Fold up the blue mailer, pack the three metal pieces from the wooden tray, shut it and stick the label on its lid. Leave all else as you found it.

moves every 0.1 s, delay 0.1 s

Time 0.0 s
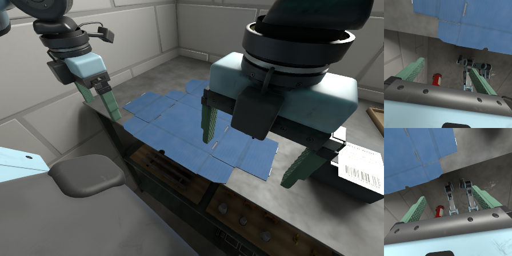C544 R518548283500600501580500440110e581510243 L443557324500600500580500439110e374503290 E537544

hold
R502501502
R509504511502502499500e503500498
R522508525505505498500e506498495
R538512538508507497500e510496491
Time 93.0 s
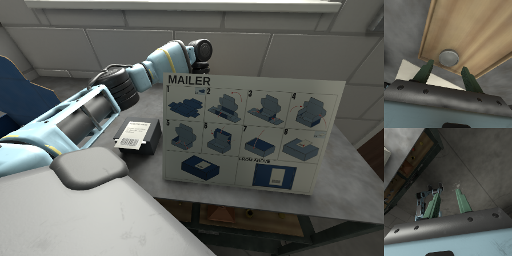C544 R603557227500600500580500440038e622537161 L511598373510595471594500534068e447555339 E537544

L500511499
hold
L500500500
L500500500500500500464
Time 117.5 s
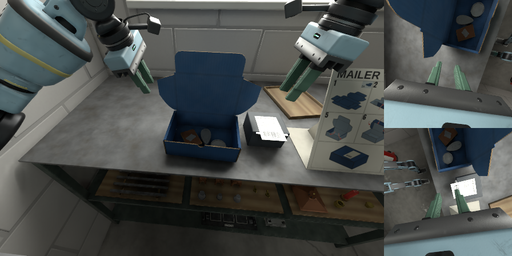C544 R555549327479598502511500599032e612528274 L467555349524594523489526404031e402546299 E506544

hold
hold
hold
R496501511 L503499508498501500500e506491503
R493503524500501500500 L506497517495501501500e515483506
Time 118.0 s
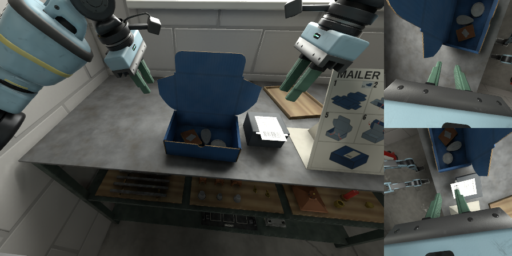C544 R555549327479598502511500599032e612528274 L467555350524594523489526404031e402546299 E506544

R490507537500502500500 L510496523493501501500e524481508
R489508544501503500500 L512497524492502501500e532479510
R489507545 L513498523491502502500e536476508
R491504542501501500500 L512498521491502502500e541477507
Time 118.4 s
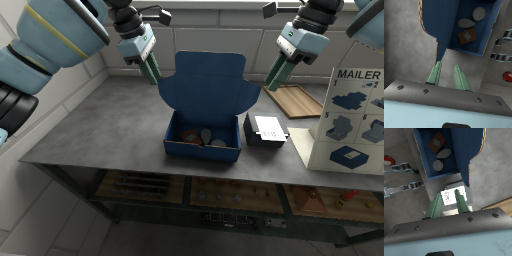C544 R550552346479598503514500599032e597526283 L472554360522597509486512402031e416535303 E506544

R493507531501501500500 L510499516491502501500
R494511519 L508502509492502501500
R497508509 L505501503496501501500
hold
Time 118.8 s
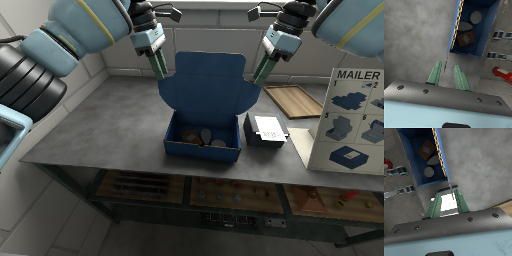C544 R547555355479598503515500599032e587527287 L476554365521598497483501401031e430530304 E506544

L499500500
L499501501500500500500
L500501501
L501500500
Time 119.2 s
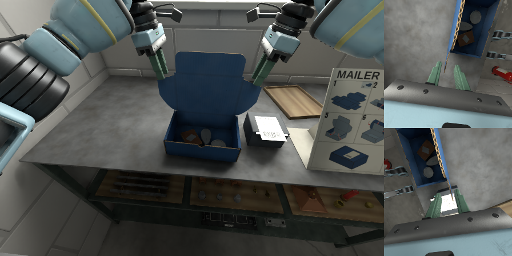C544 R547555355480598504515499599032e587527287 L476554365521598498483501401031e430530304 E506544

hold
R500500500
R500505501 L501505500500499500500
R500513502 L503513500
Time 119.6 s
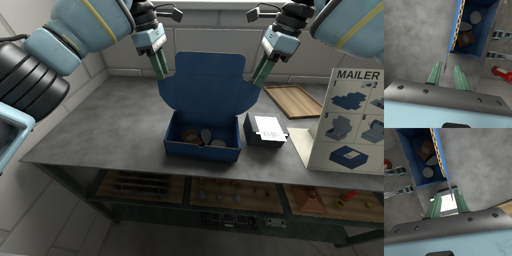C544 R547555356479598504515499599032e587527287 L476554365521598498483501401031e430530305 E506544

R499517502500501500468 L504518500500499500469
R498515502 L504516500
R498509500 L502510500
R499504500 L501504500
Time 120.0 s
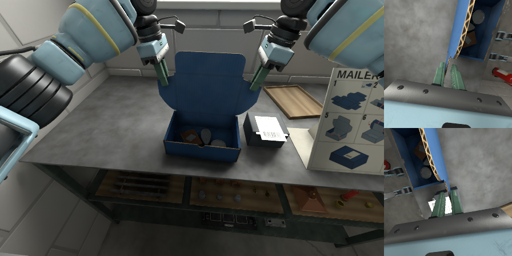C544 R547562356480598504516499599003e589530287 L478561365521598498484501401003e428535305 E506544

hold
hold
R498500496500515500500 L500500496500484500500
R497500492500531500500 L500500492500468500500
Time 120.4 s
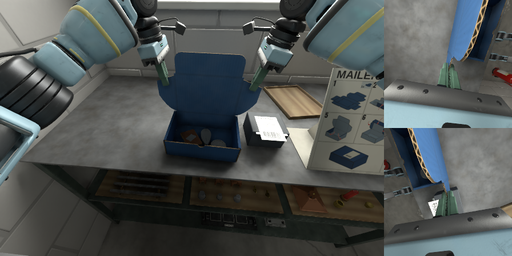C544 R547562356480598505518499598002e589531287 L478561365521598498487501401002e428535305 E506544

R495500490500540500500e518498492 L502499490500460499500e477507498
R494500491499543500500e513495493 L504499489500457499500e482504498
R492500491500545501500e508495495 L506500489501455499500e485504497
R491500491500546501500e503495498 L508500489502454499500
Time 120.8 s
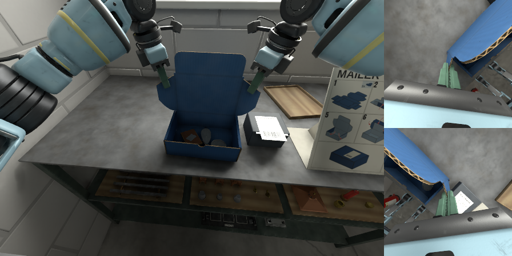C544 R545561352485598516570498571002e596530284 L478561360518598511546501411002e419538304 E506544

R489501492501546501500e497492500 L509500489502454498500
R489501493501544501500 L510500490502455498500
R489501494502542501500 L510500491504457497500
R490502494505538502500 L510501492506461497500e505498501
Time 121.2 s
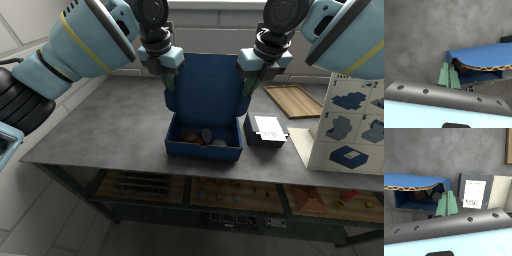C544 R539562348500596527600498505002e595527284 L483561355508597525594501467002e419539304 E506544

R492505490510528502500 L506504489511472496500e491495498
R495508485516515500500 L502507484517486495500e477500495
R497512480522506498500 L498511480523494496500
R498517478526502497500 L496515478527498496500
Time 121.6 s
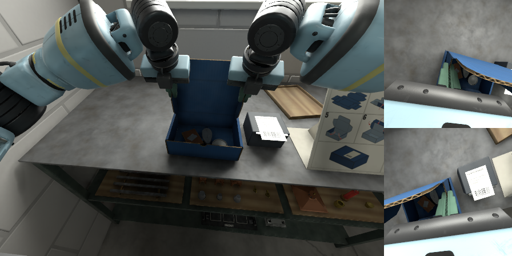C544 R536564344508589544598502479002e597526283 L484564350505590544600498493002e414539303 E506544

R499522477528501496500 L496521478530500496500
R499524478529501495500 L496524478530500496500
R499526482529501495500 L496526481530499496500
R499526486528501496500e492523508 L497527484528499496500e491522495
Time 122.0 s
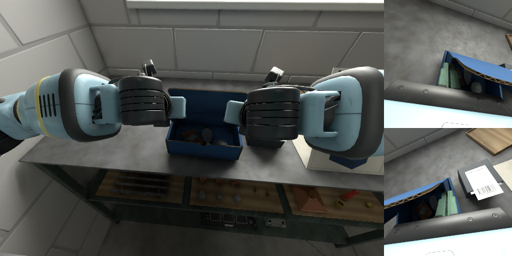C544 R535573334512560579598505481002e604532280 L483572341509561579600495492002e402548299 E506544

R500524490525501497500e487523510 L498526489525500496500e495521495
R500521493521501497500e486524509 L498523491522501496500e498526495
R500515496515501498500e488518507 L498517494515500497500
R501507499507501499500e493510503 L499509497507500499500
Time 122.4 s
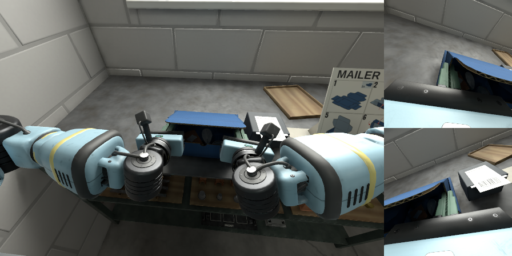C544 R534583329514528595598508483002e600542284 L482582336512527595599493490002e400558297 E506544

R502494504494502501500e503494498 L499497502494500501500
R503483507482502502500e512481493 L500486506482500502500
R503476510475499500500e516470489 L499480510475502505500
R505475512474496497500e515467488 L498478513475505509500
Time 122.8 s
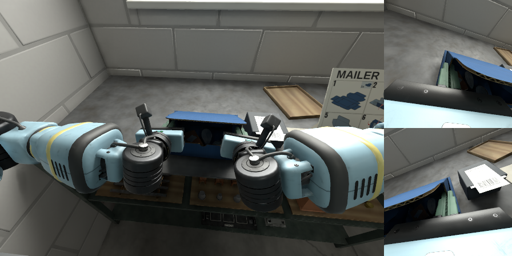C544 R535580331513542590598506482002e601541283 L482579337511541591599494491002e400557298 E506544

R505479512478495497500e511473490 L498481513479506509500
R504484509484495497518 L498486510484506507518
R503490507491497498500 L498491507491504504500
R501496503
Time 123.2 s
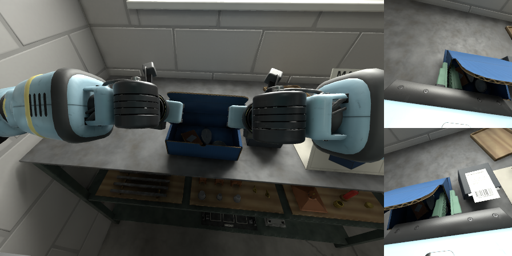C544 R536573335509567574599497490020e606530278 L482572342512567573598503482020e399543298 E506544

L500498501
R499498500500500500500
hold
R500500500
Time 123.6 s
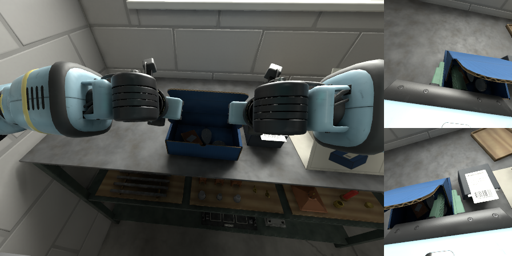C544 R536572335509567574599497490020e606529278 L482571342512567574598503482020e399543298 E506544

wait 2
R500499499 L500499499
R499493492 L499492491
R498486483500499499500 L497485483499500498524
R498486476497495495500 L491491480497499486500
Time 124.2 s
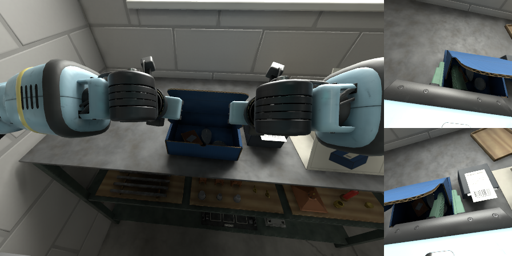C544 R536569331509567574600496491020e606528278 L481568338513567573598502482028e398541297 E506544

R498490472494491491500e503484494 L486501482494498473500
R497493469491486488500e502481492 L484506484490497467500
R498493467488483485540 L486504485487497465500
R499492469487480484540 L490499488485498465500
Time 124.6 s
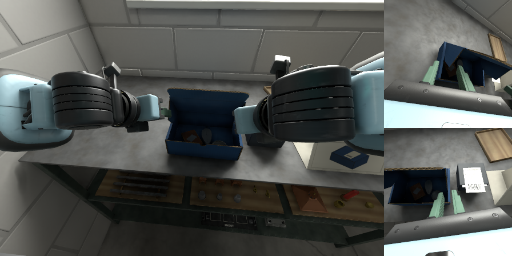C544 R535565320508573568598482508020e607522275 L476568331536565567592463487044e384548288 E506544

R499492473487479484537 L493495493483499466500e464510462
R498492478487478485500 L495490498481500468500e474504469
R497491483487477486500 L497486502479500469500e481502476
R497491488487476486500 L499483505477501470500
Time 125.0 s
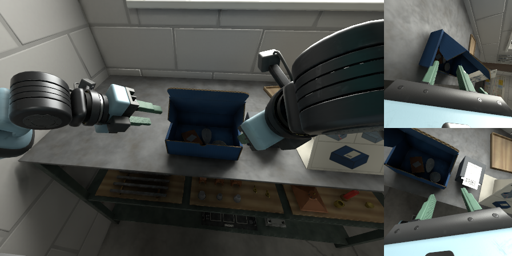C544 R535561309506583556584465542062e608515272 L473565328566556551563422505044e369553273 E506544

R498491491487475487500 L499480507476502472500
R497492492487475489500 L499480508474503474500
R497492492488475490500 L500480509472505475500
R498493490489475491500 L501482508471507476500
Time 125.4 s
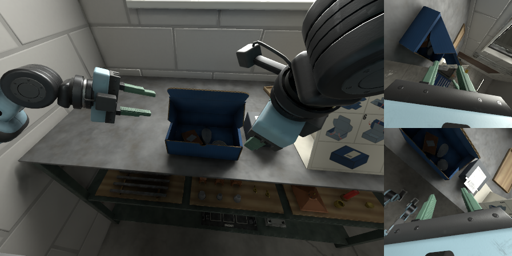C544 R533557305504591541555464575062e607513272 L473556331587540530528411536044e366555269 E506544

R498494488489475492500e498497500 L501485506470508478500
R498494484489475493500e498497500 L504489502470509481500
R498493482490478494500e498497500 L506493499472510484500
R499496488494487497500 L505497499482507490500
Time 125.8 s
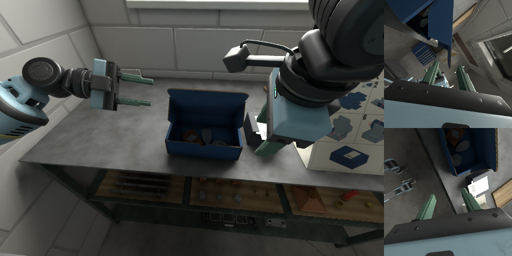C544 R533554298503597525515475596062e606512272 L474550333599516502510433573044e373564275 E506544

L502499499
hold
hold
hold
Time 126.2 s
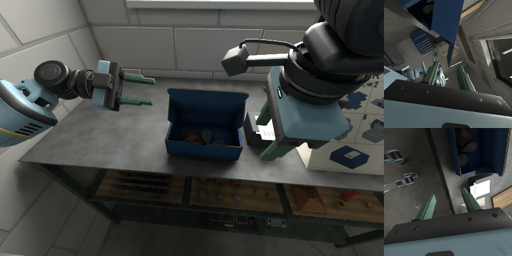C544 R532554297502597524511476596062e606512272 L474550333599513499509437577044e374565276 E506544

hold
hold
L501501500
hold
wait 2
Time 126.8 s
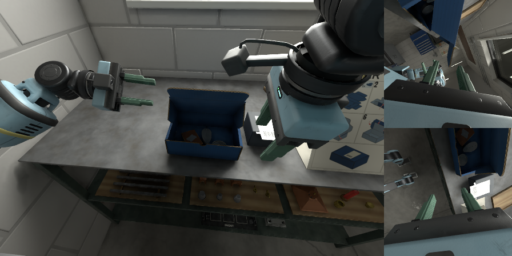C544 R532554297502597524511476596062e606512272 L474550333599513499509436577044e374565276 E506544

L517501501500500500486
L533503501
L534503500
L524502500499500500470
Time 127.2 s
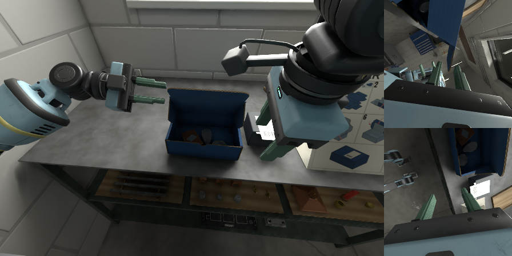C544 R532554297502597524511476596062e606512272 L485551333599513499509437577030e379566281 E506544

L512501500
L504501500500500500500
L501501500
L501502499502500500500
